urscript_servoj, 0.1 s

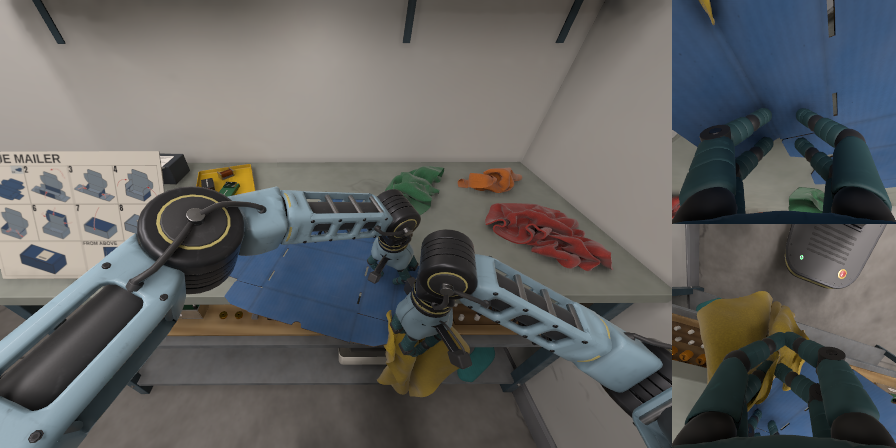R joints 46 43 -52 130 -113 112 143, 355 -143 858, 2 0 -100, -33 94 -1, 0, tips 19 -4 131, 19 6 133, -19 -5 127, -19 -19 134. L joints 99 -12 -115 58 -77 59 123, 531 -135 843, 23 -15 -96, 58 82 1, 24, tips 19 20 131, 19 -21 131, -19 -20 132, -19 20 131. Torso joints 620. Base. Camera 137 -1 1329, 76 0 -65, 0 -100 0
servoj([0.8112, 0.7456, -0.9096, 2.2734, -1.9675, 1.9595, 2.4971]) # right
rq_move(255) # right
set_thumb([0.019, -0.004, 0.131]) # right
set_index([0.019, 0.006, 0.133]) # right
set_middle([-0.019, -0.005, 0.127]) # right
set_ring([-0.019, -0.019, 0.134]) # right
servoj([1.7249, -0.2144, -2.0081, 1.0088, -1.3430, 1.0337, 2.1508]) # left
rq_move(199) # left
set_thumb([0.019, 0.020, 0.131]) # left
set_index([0.019, -0.021, 0.131]) # left
set_middle([-0.019, -0.020, 0.132]) # left
set_ring([-0.019, 0.020, 0.131]) # left
set_torso([0.620])
set_base([0.000, 0.000, 0.0000])

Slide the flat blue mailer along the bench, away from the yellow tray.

servoj([0.8610, 0.7096, -0.9726, 2.2460, -1.9422, 1.9487, 2.6873]) # right
set_thumb([0.019, 0.020, 0.117]) # right
set_index([0.019, -0.031, 0.106]) # right
set_middle([-0.019, -0.030, 0.108]) # right
set_ring([-0.019, 0.024, 0.108]) # right
servoj([1.7029, -0.2163, -2.0200, 1.0020, -1.3513, 1.0110, 2.1538]) # left
rq_move(204) # left
set_thumb([0.021, 0.020, 0.132]) # left
set_index([0.019, -0.018, 0.131]) # left
set_middle([-0.019, -0.021, 0.131]) # left
set_ring([-0.019, 0.021, 0.131]) # left
set_torso([0.619])
set_base([0.000, 0.000, 0.0002])
